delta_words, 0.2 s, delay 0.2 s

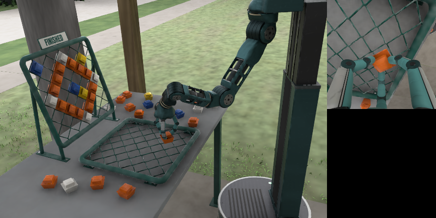R -38 715 1224, 0 100 0, 75 0 -66, 37, tips 0 -26 152, 22 13 152, -24 14 152. Base. Camera 803, -3 43 90, 100 7 0

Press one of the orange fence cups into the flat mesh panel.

R right 2 down 30 close 16t500514495i484491493m517486491
